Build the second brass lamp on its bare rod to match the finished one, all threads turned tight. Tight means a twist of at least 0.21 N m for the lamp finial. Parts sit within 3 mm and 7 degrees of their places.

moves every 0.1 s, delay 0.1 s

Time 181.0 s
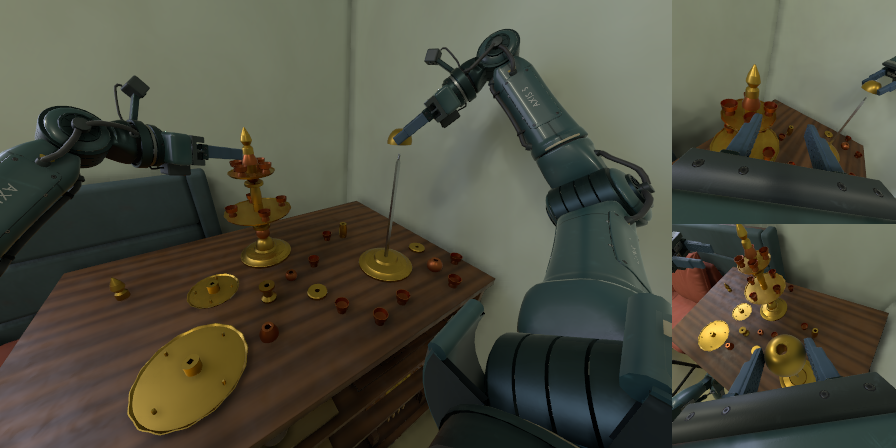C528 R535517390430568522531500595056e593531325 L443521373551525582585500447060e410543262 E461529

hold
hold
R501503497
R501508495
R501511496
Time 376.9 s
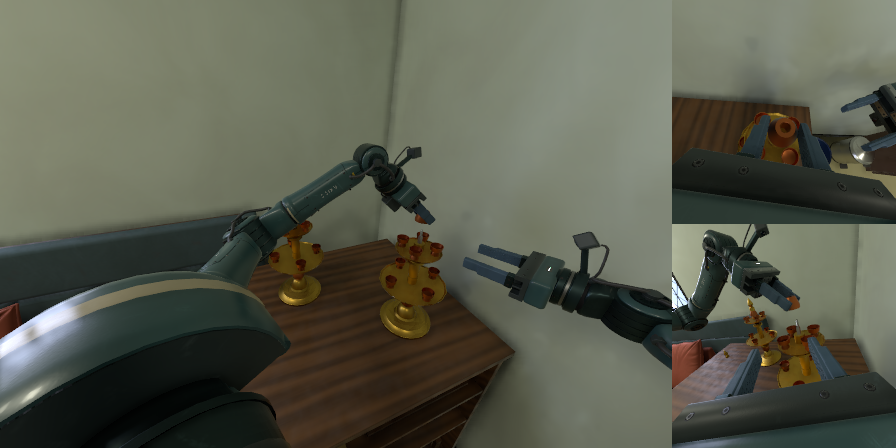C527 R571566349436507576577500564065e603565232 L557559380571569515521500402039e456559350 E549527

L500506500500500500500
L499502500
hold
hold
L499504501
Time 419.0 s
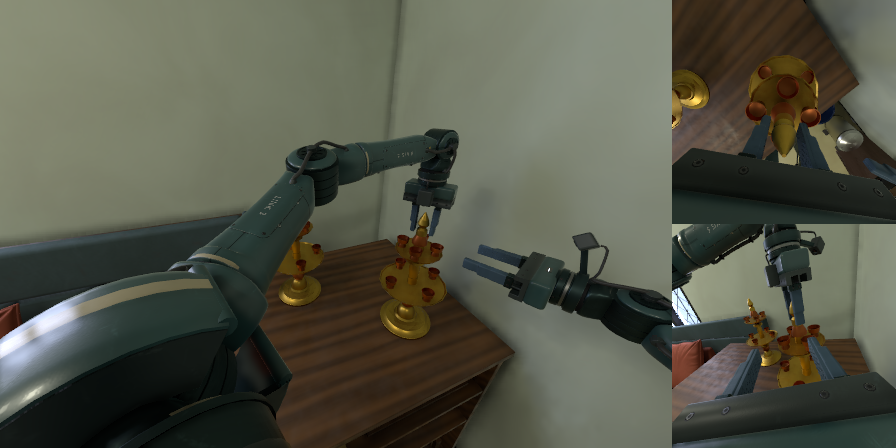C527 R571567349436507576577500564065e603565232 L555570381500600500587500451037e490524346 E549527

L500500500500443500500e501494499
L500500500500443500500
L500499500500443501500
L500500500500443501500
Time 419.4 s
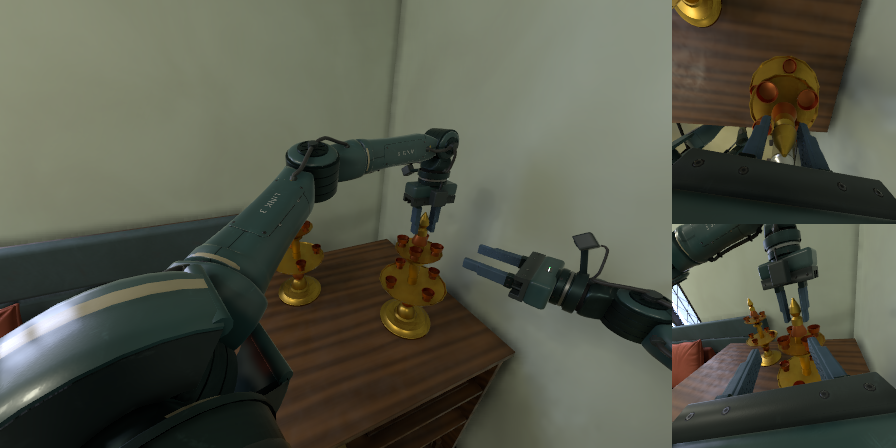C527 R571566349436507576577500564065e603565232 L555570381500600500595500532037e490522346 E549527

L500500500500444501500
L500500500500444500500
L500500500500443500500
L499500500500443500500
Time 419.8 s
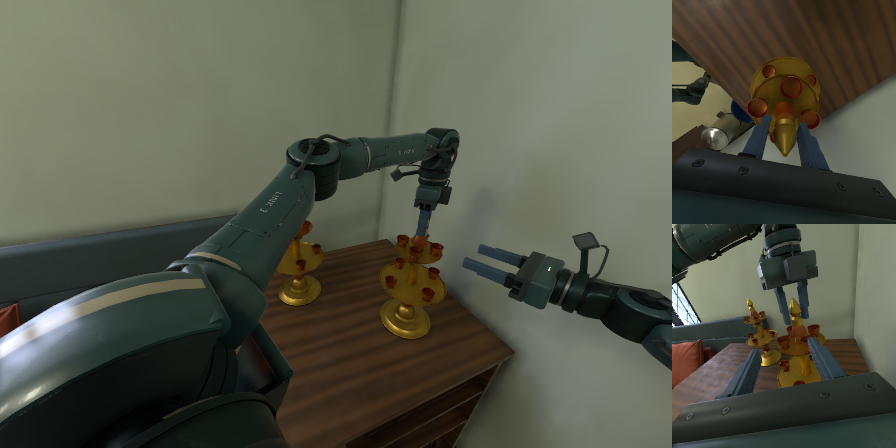C527 R571566349436507576577500564065e603565232 L555570381500600500540500592037e490521345 E549527

L500500500500447501500
L500500500500466500500
L500500500500488500500
hold
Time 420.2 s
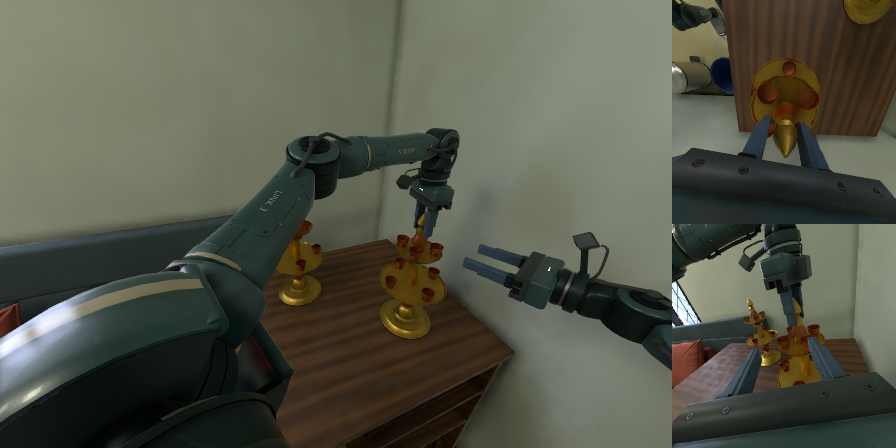C527 R571566349436507576577500564065e602565232 L555570381500600500480500598037e490520345 E549527

L500500500500500500463
hold
hold
hold
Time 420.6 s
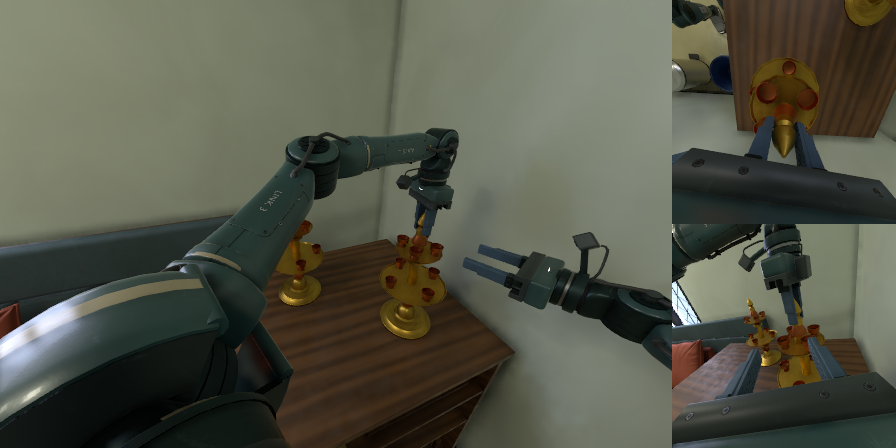C527 R571566349436507576577500564065e603565232 L555570381500600500479500598028e490520345 E549527

L500500499499504500500
L500500499499524500500
L500500499500545500500e501500500
L500500499500554500500
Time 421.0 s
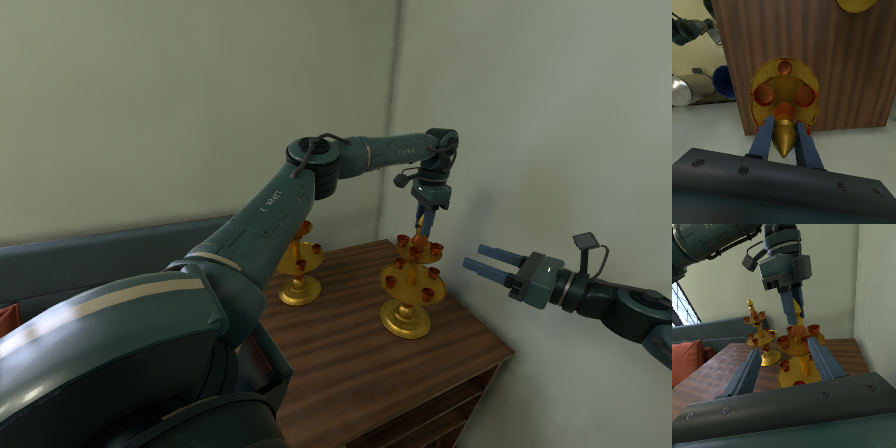C527 R571566349436507576577500564065e603565232 L555570381500600500502500600028e490521345 E549527

L500500499500557500500
L500500499500557499500
L500500498500557499500
L500500498500557499500
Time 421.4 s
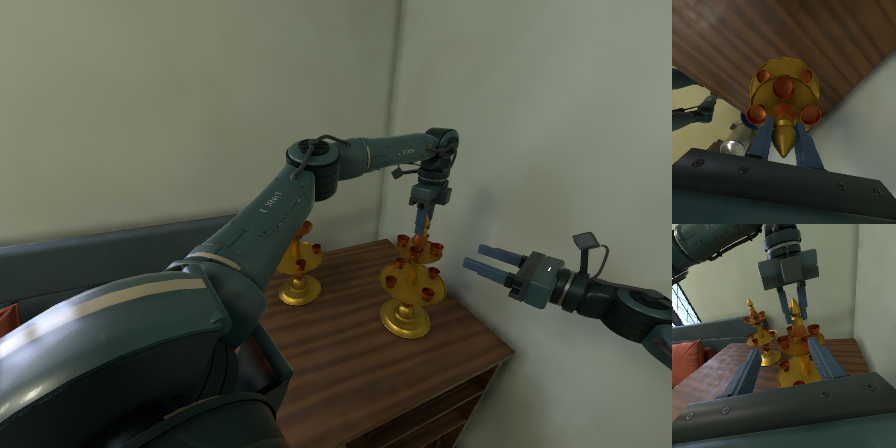C527 R571566349436507576577500564065e603565232 L555570381500600500575500567028e490521345 E549527

L500500498500558499500
L500500498500558499500
L500500498500558499500
L500500498500557499500
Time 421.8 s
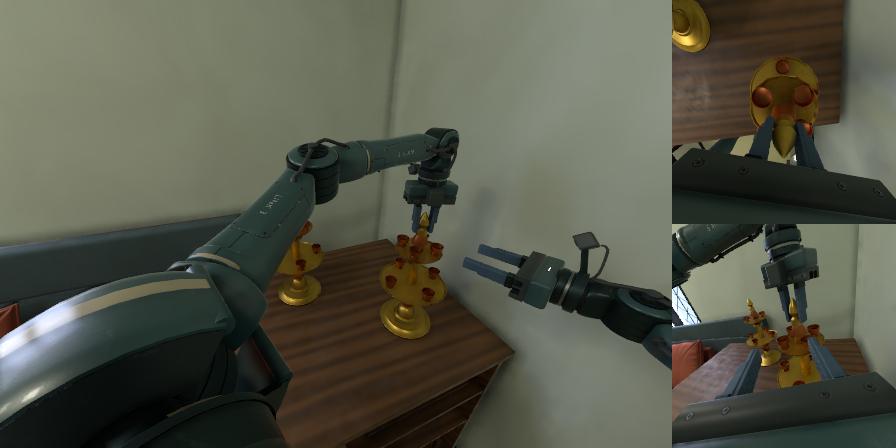C527 R571566349436507576577500564065e602565232 L555570381499600500599501489028e490523346 E549527

L500500498500558499500e499500501
L500500498499558499500
L500500498499557499500
L500500498499557499500
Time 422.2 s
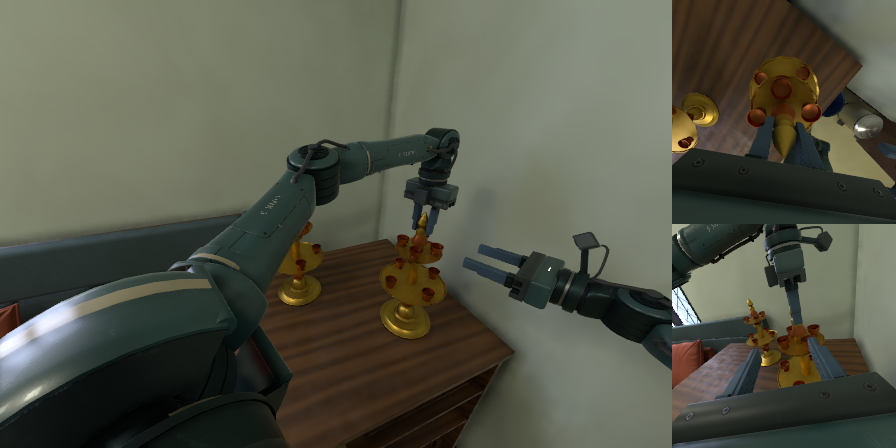C527 R571566349436507576577500564065e603565232 L555570381499600500558501419028e491523346 E549527

L500500498499558499500
L499500498499558499500
L499500498499557499500
L499500499499557499500
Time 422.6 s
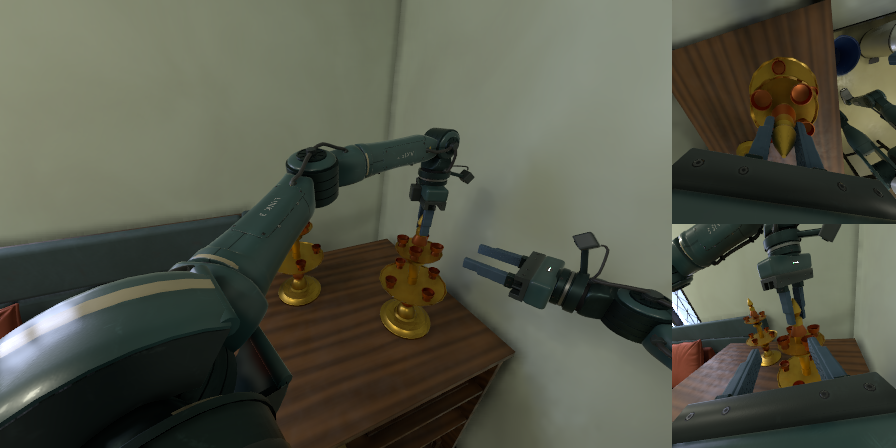C527 R571566349436507576577500564065e602565232 L555570381500600501479501402028e490525346 E549527

L499500499499557500500
L499500499499558500500
L499500499500558500500e500499500
L499500499500557500500
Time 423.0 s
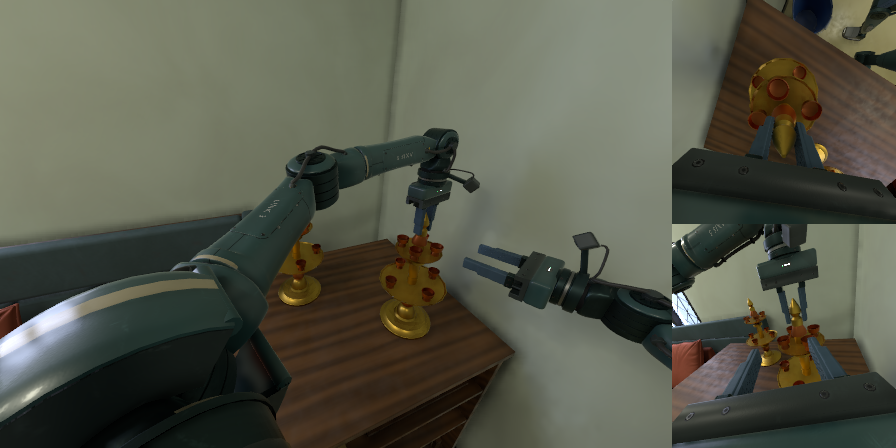C527 R571566349436507576577500564065e602565232 L555570381500600500413500451028e490526347 E549527

L499500499500557500500
L500500499500556499500
L500500499500557499500
L500500499500558499500
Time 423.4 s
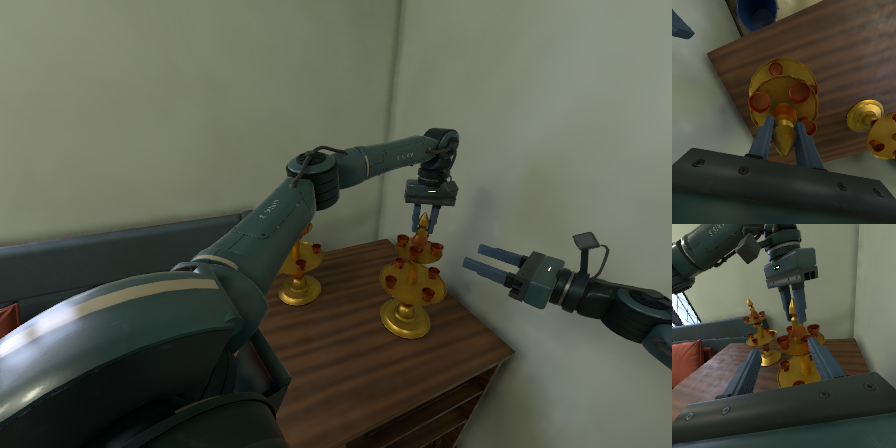C527 R571566349436507576577500564065e602565232 L555570381500600500405500531028e490526347 E549527

L500500499500553499500
L500500499499533499500
L500500499499513500500
hold
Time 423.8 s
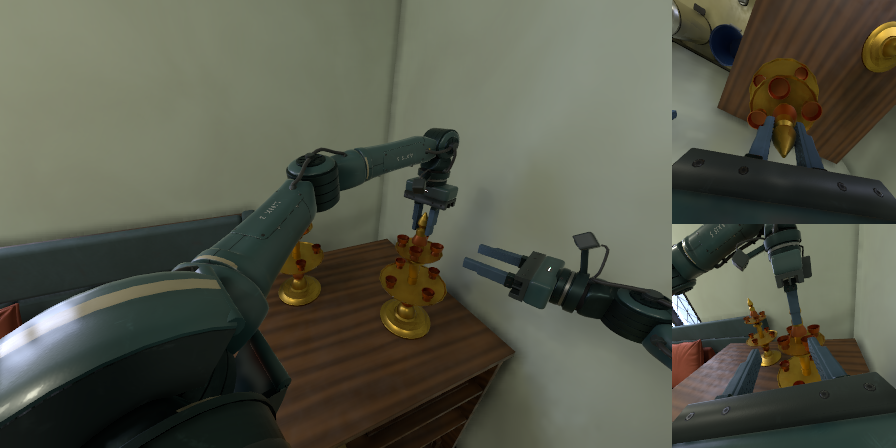C527 R571566349436507576577500564065e603565232 L555570381500600500440499580028e490527347 E549527

hold
L500500499499500499510
L500500499500500499509
hold
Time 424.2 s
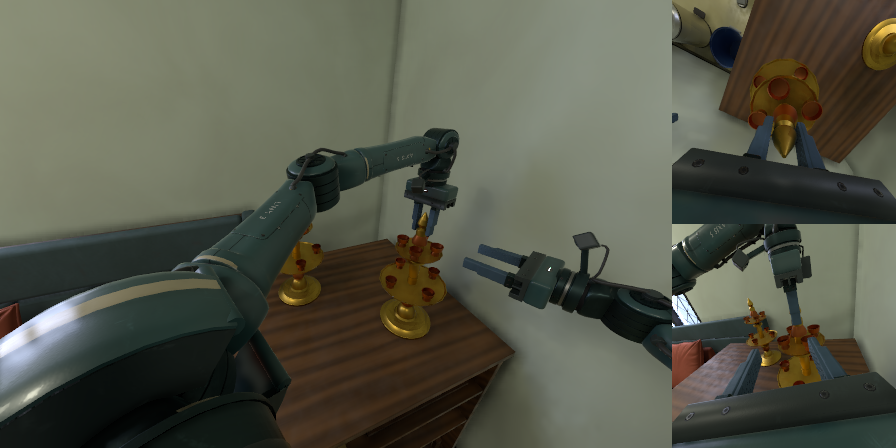C527 R571566349436507576577500564065e603565232 L555570381500600500441500581035e490527347 E549527

hold
L500500501499496500500
L500500500499476501500
L500500500500455501500
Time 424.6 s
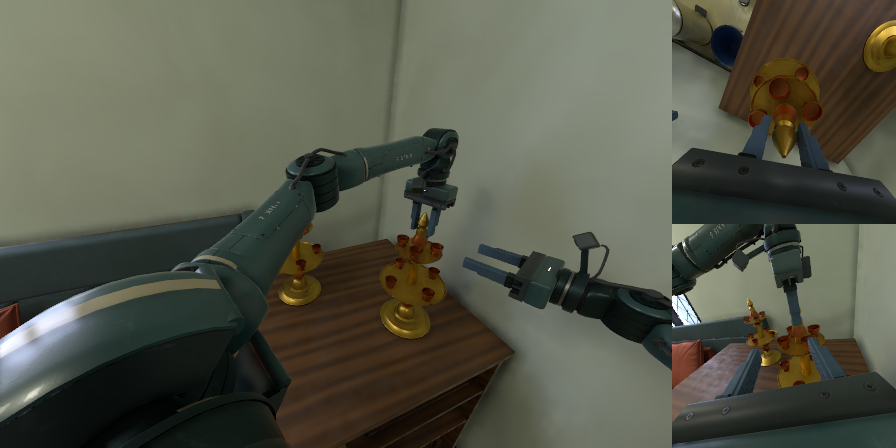C527 R571566349436507576577500564065e603565232 L555570381500600500436500577037e490527347 E549527

L500500500500445501500e499495499
L500499500500444500500
L500499500500443500500
L500501500500443501500
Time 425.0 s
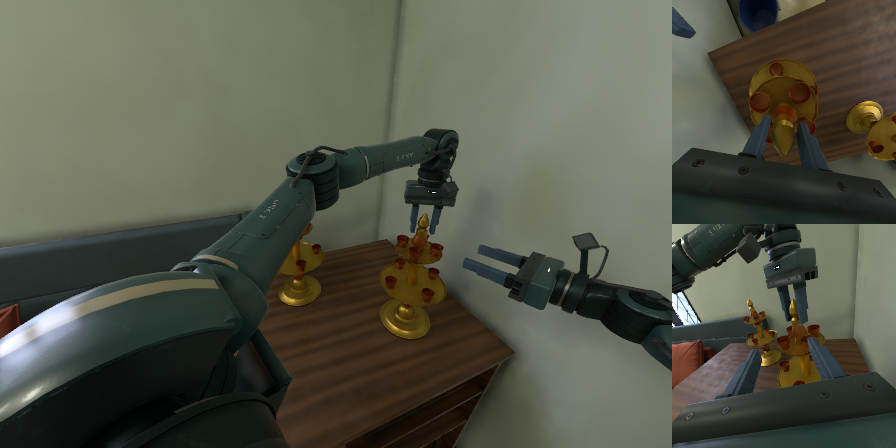C527 R571567349436507576577500564065e603565232 L555570381500600500400500509037e490526347 E549527

L500501500500443501500
L500500500500443501500
L500499500500443500500
L500500500500443500500
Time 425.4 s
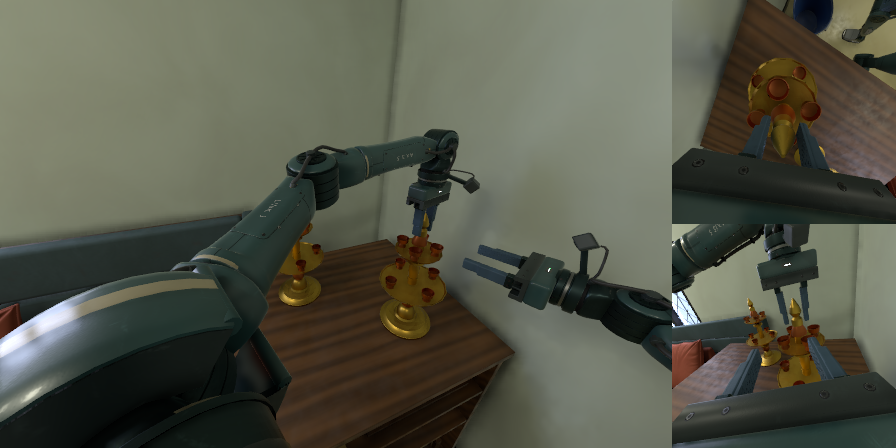C527 R571567349436507576577500564065e602565232 L555570381500600500427499432037e490526347 E549527

L500500500500444501500
L500500500500443501500
L500499500500443501500e500494498
L500500500500443500500
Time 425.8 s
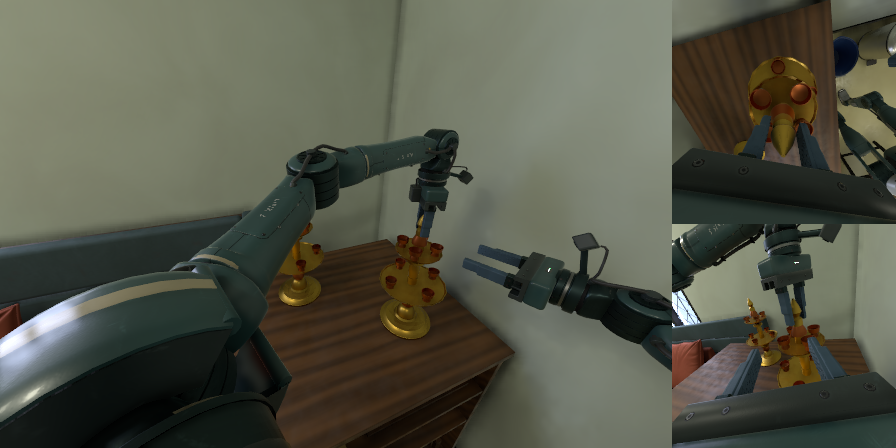C527 R571567349436507576577500564065e602565232 L555570381500600500502500400037e490526347 E549527

L500500500500443500500
L500500500500443501500
L500500500500443501500
L500500500500443501500
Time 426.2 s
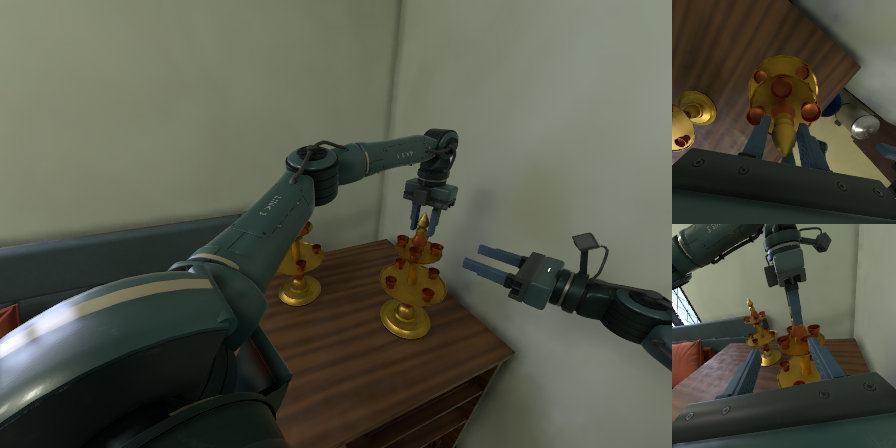C527 R571567349436507576577500564065e603565232 L555570381500600500575500434037e490524346 E549527

L500500500500444501500
L500500500500443500500
L500500500500444500500
L500500500500444501500e500494497
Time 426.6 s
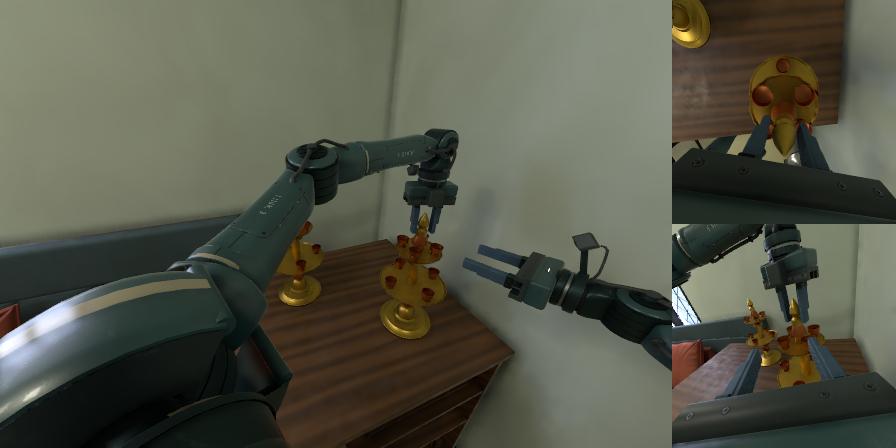C527 R571567349436507576577500564065e602565232 L555570381500600500599500511037e490523346 E549527

L501500500500443501500
L501499500500443501500
L500500500500442500500
L499500500500443500500
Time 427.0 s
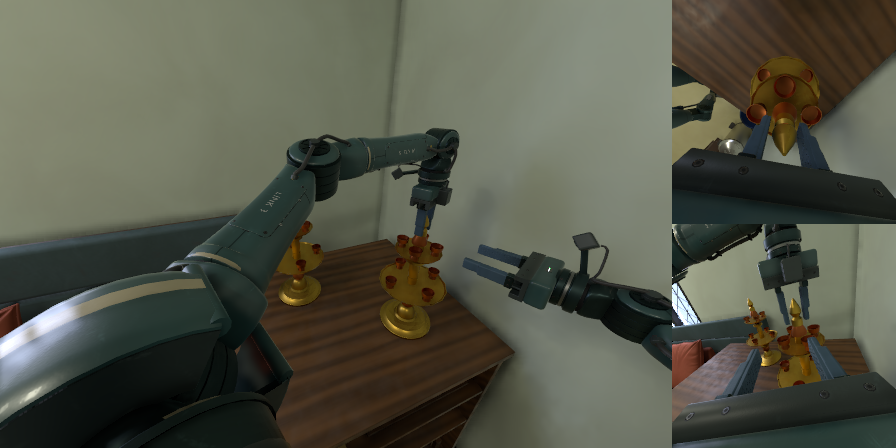C527 R571566349436507576577500564065e603565232 L555570381500600500558500581037e491521345 E549527

L499500500500444501500
L500500500500448501500
L501500500500466500500
hold
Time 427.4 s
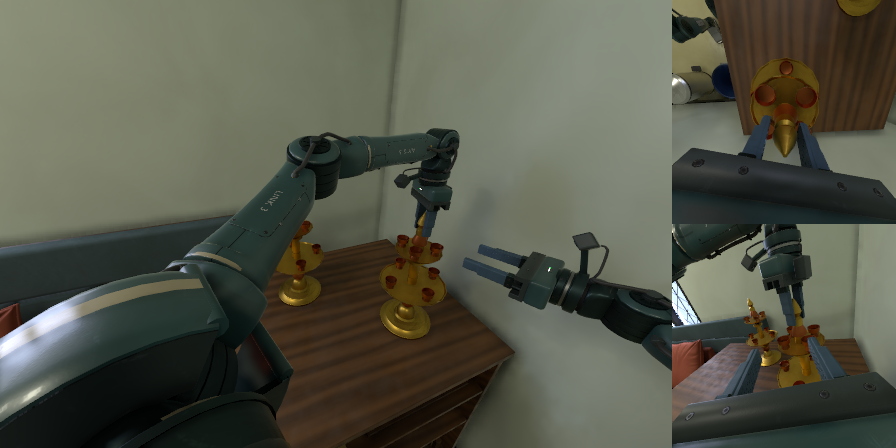C527 R571566349436507576577500564065e602565232 L555570381500600500484500599037e491520345 E549527

hold
L500500500500500500463
hold
hold
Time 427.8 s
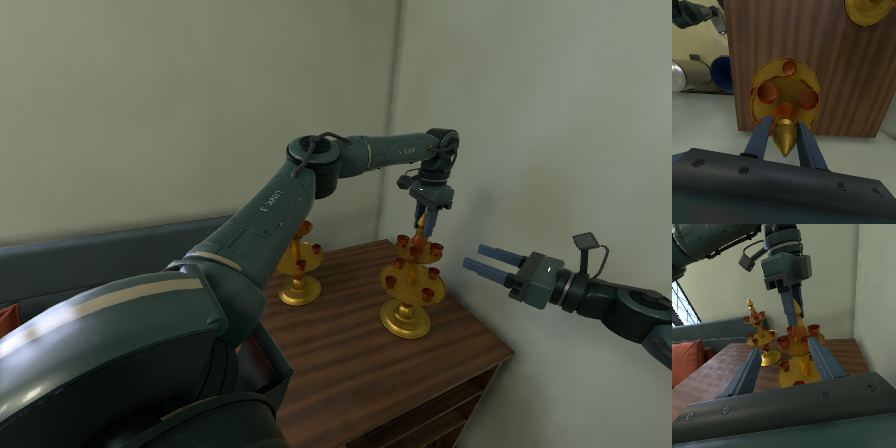C527 R571566349436507576577500564065e603565232 L555570381500600500480500598030e490520345 E549527

hold
L500500499499504500500
L500500499500524500500
L500500499500544500500
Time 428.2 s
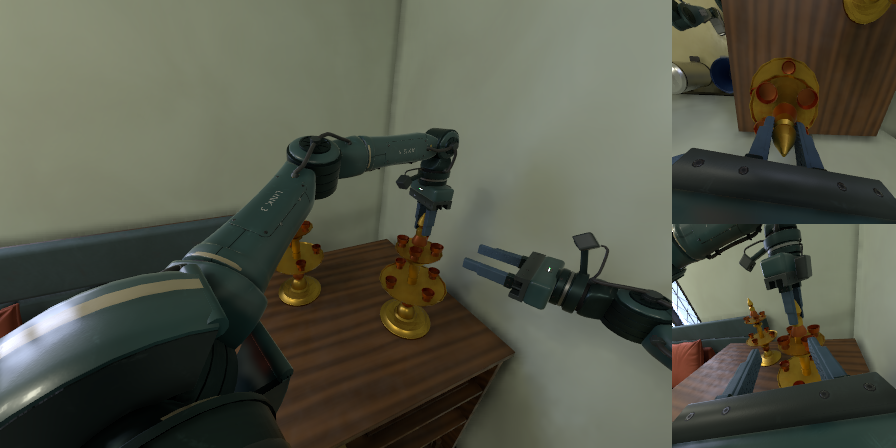C527 R571566349436507576577500564065e603565232 L555570381500600500485500599028e491520345 E549527

L500500499500555500500
L500500499500557499500
L500500499500557499500
L500500499500558499500
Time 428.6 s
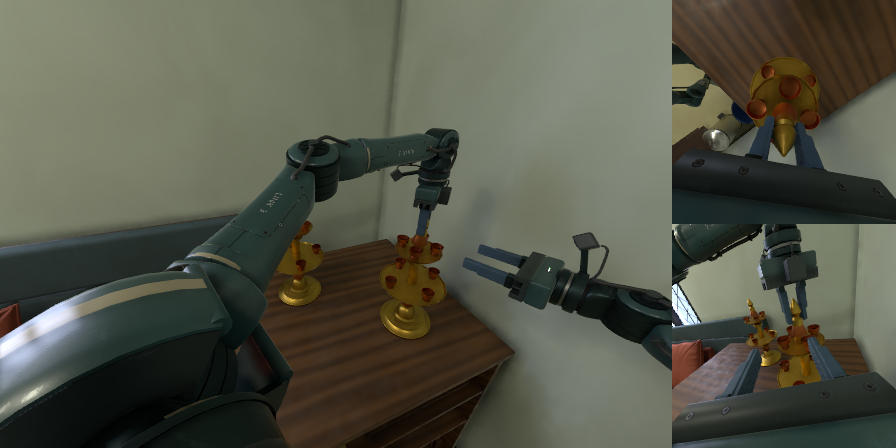C527 R571567349436507576577500564065e602565232 L555570381500600500560500580028e490522345 E549527

L500500499500557499500e501500501
L500500499500558499500
L500500499500557499500
L500500499500557499500
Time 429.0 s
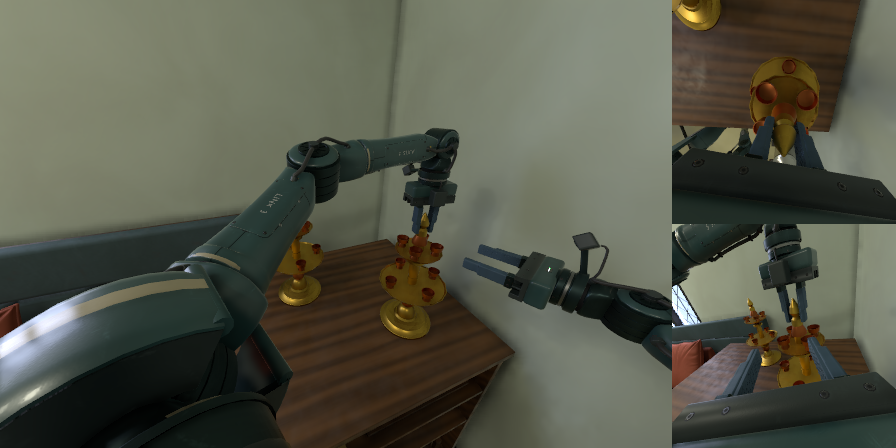C527 R571566349436507576577500564065e602565232 L555570381499600500600501509028e490522345 E549527

L500500499500557499500
L500500499500557499500
L500500499499557499500
L500500499499558499500
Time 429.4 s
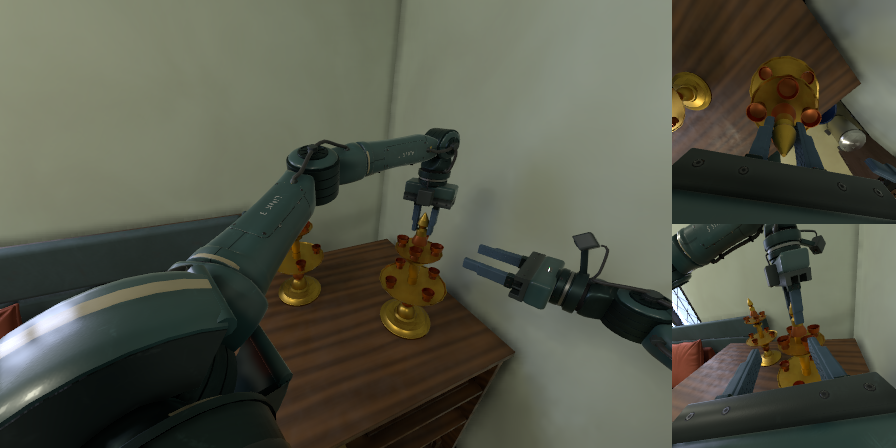C527 R571566349436507576577500564065e603565232 L555570381499600500574501433028e490524346 E549527

L500500499499558499500
L500500499499557499500
L500500499499557499500
L500500498498557499500
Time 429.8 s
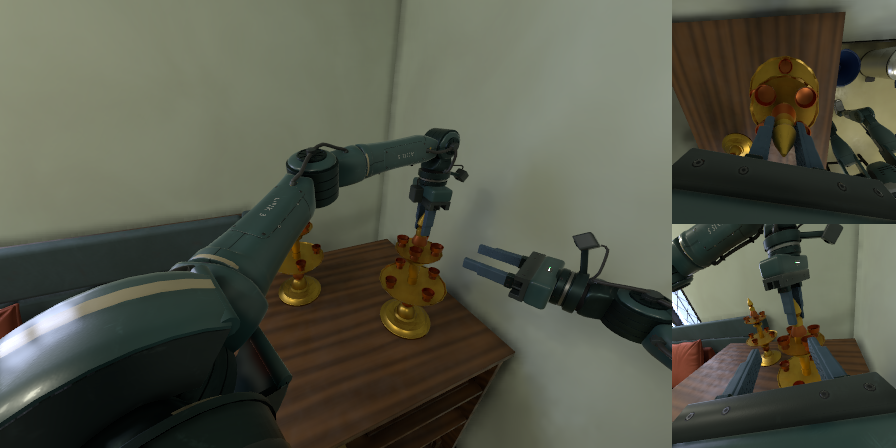C527 R571566349436507576577500564065e603565232 L555570381499600501510501400028e490525346 E549527

L500500498499557499500e500499501
L500500498499557500500
L500500498499558500500
L500500498499558500500
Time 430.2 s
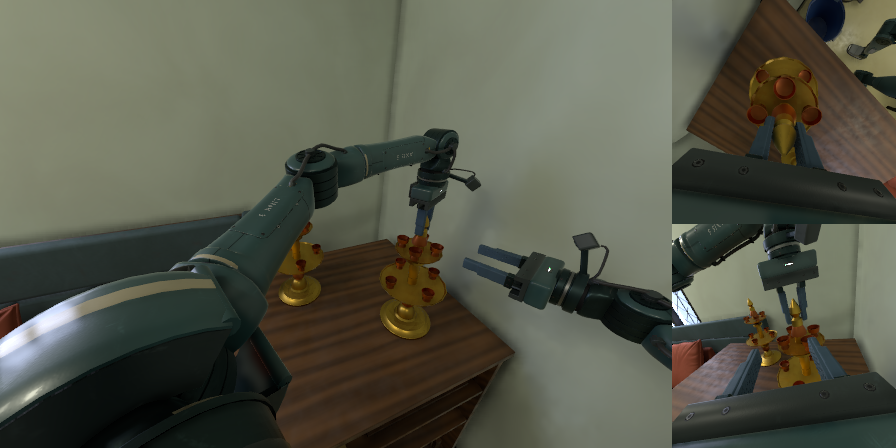C527 R571567349436507576577500564065e603565232 L555570381500600500426500433028e490525346 E549527

L500500498499558500500
L500500498500558500500
L499500499500558499500
L500500500500558499500
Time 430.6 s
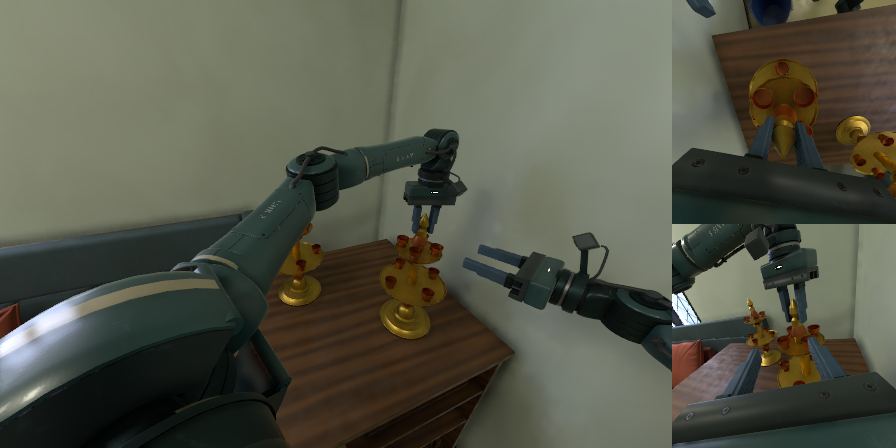C527 R571567349436507576577500564065e603565232 L555570381500600500400500510028e490527347 E549527

L500500501500558499500
L500500500500555500500
L500500500500536500500
hold
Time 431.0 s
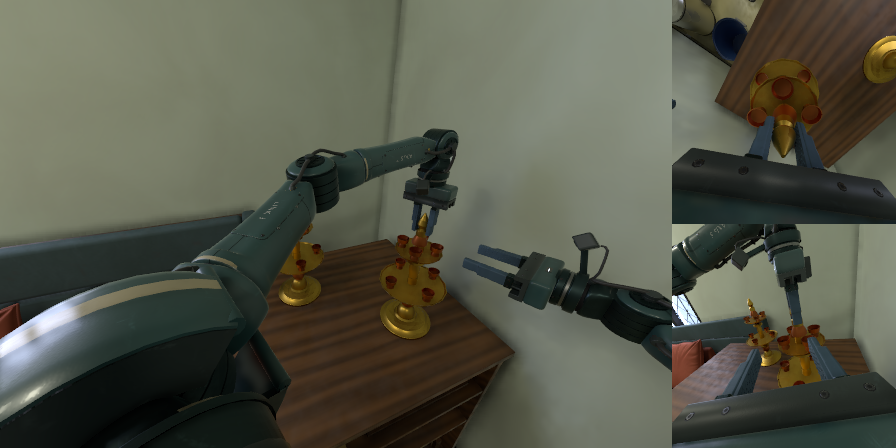C527 R571567349436507576577500564065e603565232 L555570381500600500436500577028e490528347 E549527

hold
hold
R503500497 L501500499500501499512
R506500493 L501499499
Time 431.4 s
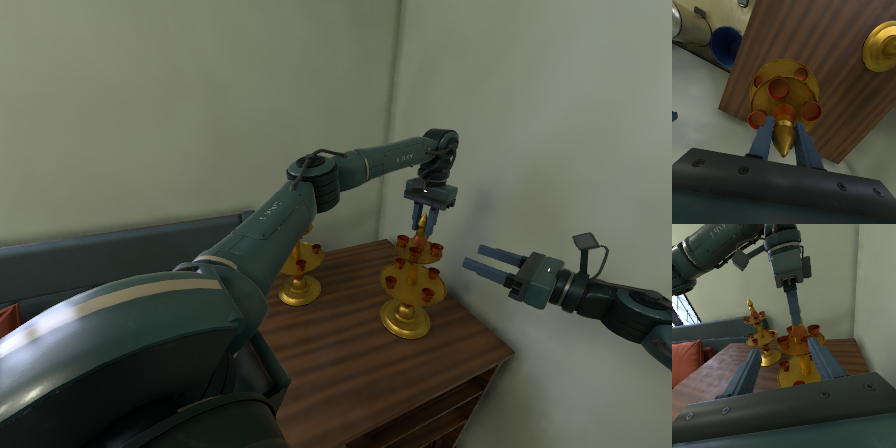C527 R571567349436507576577500564065e603565232 L555570381500600500440500580029e490528347 E549527

R512500486 L500494500
R516500480e513498480 L499487501
R519500476 L500480500
R519500476 L500475499
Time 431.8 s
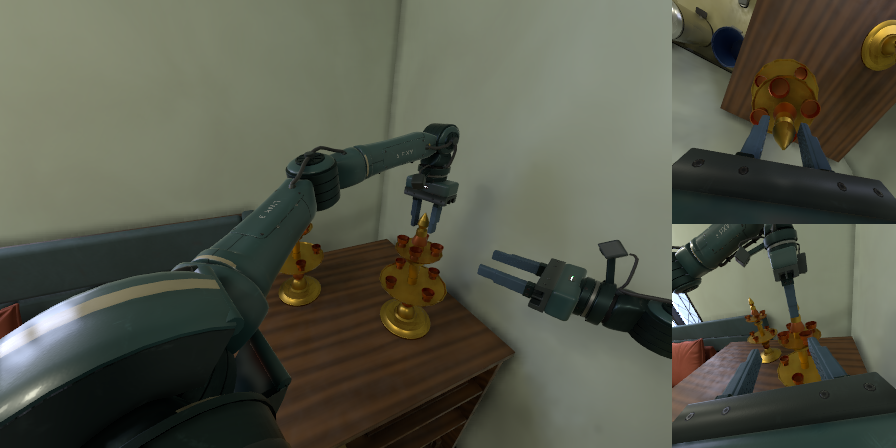C527 R577567343436507577577500564065e606565227 L555566381500600500440500580040e490527347 E549527

R516500480 L500472500
R513500484 L498471499
R508500489 L492472491
R505500494 L484475482500500501530e478485502
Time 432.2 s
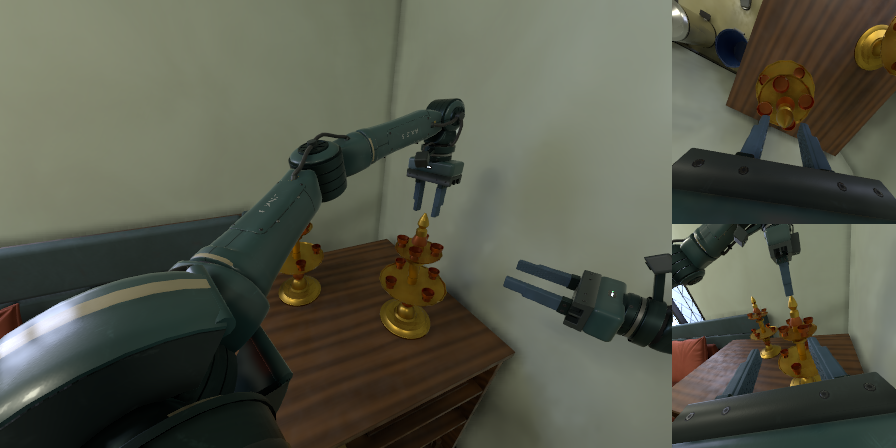C527 R583566335436507577577500564065e610565218 L554554380501600500440500580040e493522344 E549527

R501500498 L474482472
L467490465
R500500500 L466495464
L470496466
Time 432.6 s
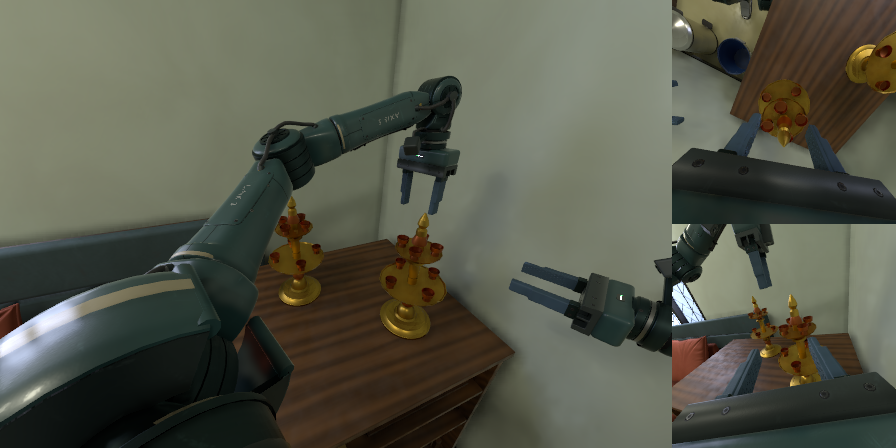C527 R584567334436507576577500564065e611565217 L543548367500600500441500580067e479518347 E549527

L476496471
L481497478
L487497485
L492499491
